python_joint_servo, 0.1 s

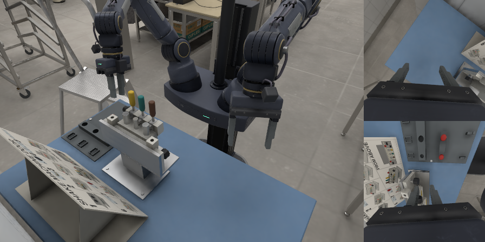R joints 11 23 38 90 -29 63 118, 504 -111 218, 25 22 -94, -96 -5 -26, 28. L joints -12 10 -18 83 -26 68 28, 496 367 267, 29 17 -94, 50 -86 0, 80. Torso joints 499. Base. Camera 941 491 710, -60 -45 -66, -60 80 0
right.servo_j([0.189, 0.399, 0.663, 1.572, -0.502, 1.107, 2.056])
right.gripper.move(0.028)
left.servo_j([-0.209, 0.178, -0.312, 1.446, -0.454, 1.184, 0.485])
left.gripper.move(0.080)
torso.move(0.499)
base.move(0.000, 0.000, 0.000)

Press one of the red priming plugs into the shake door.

right.servo_j([0.265, 0.383, 0.689, 1.629, -0.504, 1.077, 1.849])
right.gripper.move(0.034)
left.servo_j([-0.209, 0.179, -0.312, 1.445, -0.455, 1.184, 0.485])
